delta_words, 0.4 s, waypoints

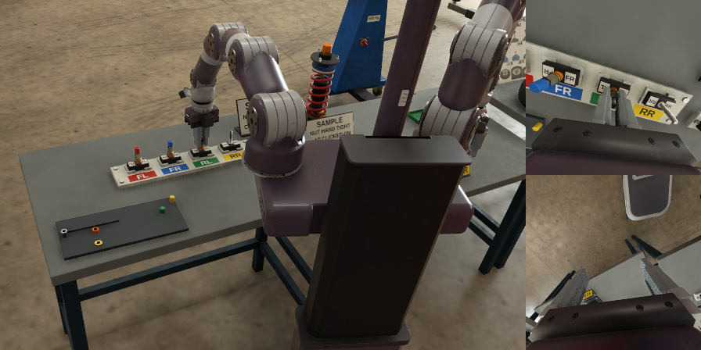R 607 784 1208, 0 100 0, -99 0 -12, 94. L -109 946 1400, 0 100 0, 82 0 57, 14. Base. Camera 1013, 6 60 80, 100 -9 0

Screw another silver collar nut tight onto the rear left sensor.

R left 1 tipaway 0 L near 1 tipaway 0 open 13 B500499500
